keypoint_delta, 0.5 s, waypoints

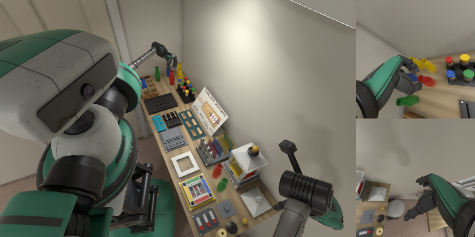R 326 509 105, 0 100 0, 100 0 -3, 96, tips 15 -12 123, 21 106 124, 4 106 125, -13 107 122, -28 104 102. L -40 746 1056, 0 100 0, -60 0 -80, 32, tips 15 -24 124, 24 -70 125, 6 -70 125, -10 -40 66, -22 -39 59. Base. Camera 894, 1 78 62, 100 -1 0

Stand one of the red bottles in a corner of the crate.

R500500500 L500527499503500504497500496t500497500i500504500m500504500r500500500l501500499 B500500500
